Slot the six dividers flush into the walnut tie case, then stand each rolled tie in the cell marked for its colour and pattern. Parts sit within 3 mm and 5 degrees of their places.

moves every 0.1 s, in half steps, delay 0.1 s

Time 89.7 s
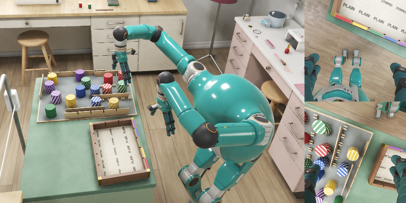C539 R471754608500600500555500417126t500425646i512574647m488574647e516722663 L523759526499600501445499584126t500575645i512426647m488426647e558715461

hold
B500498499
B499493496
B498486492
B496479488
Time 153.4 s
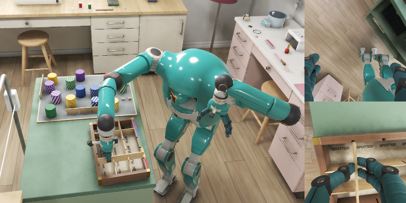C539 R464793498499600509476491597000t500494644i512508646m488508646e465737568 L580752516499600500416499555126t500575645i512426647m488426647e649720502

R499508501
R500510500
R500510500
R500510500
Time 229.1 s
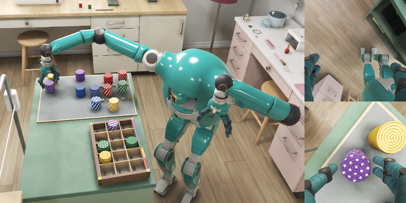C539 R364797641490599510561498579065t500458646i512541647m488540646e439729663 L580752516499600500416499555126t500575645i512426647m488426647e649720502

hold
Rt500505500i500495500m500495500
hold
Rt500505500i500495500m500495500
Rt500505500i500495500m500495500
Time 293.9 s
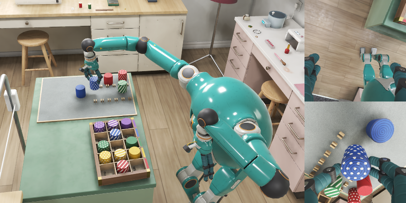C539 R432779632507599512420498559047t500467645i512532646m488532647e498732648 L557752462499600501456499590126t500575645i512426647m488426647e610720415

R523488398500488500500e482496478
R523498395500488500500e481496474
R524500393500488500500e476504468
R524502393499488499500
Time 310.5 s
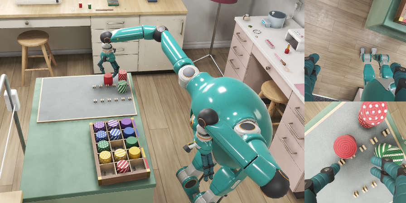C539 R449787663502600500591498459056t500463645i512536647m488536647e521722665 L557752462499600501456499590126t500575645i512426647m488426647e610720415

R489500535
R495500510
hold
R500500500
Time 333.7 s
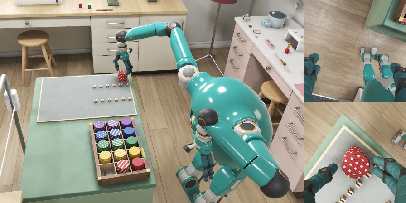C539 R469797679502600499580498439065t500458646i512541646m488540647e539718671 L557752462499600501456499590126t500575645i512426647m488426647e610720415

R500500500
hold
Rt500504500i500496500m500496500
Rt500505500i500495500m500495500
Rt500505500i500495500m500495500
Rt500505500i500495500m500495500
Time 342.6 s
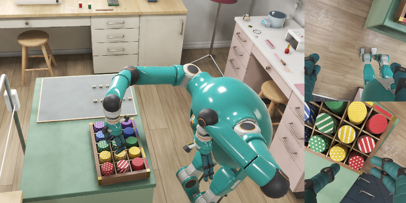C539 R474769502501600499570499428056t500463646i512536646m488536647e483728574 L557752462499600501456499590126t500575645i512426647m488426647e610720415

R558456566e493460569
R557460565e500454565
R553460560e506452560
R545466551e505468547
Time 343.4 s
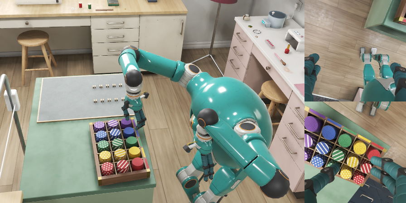C539 R491756521501600499570498428056t500463646i512536646m488536647e484715593 L557752462499600501456499590126t500575645i512426647m488426647e610720415

R499500499500500500500
hold
hold
hold
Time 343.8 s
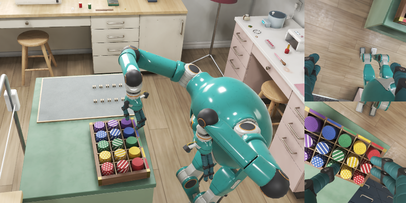C539 R491756521501600499570498428056t500463646i512536646m488536647e484715593 L557752462499600501456499590126t500575645i512426647m488426647e610720415

hold
hold
hold
hold
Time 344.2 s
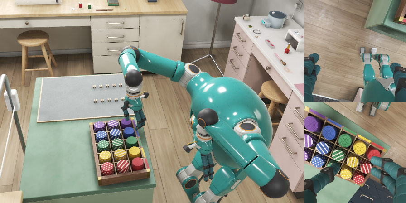C539 R491756521501600499570498428056t500463646i512536646m488536647e484716593 L557752462499600501456499590126t500575645i512426647m488426647e610720415

done
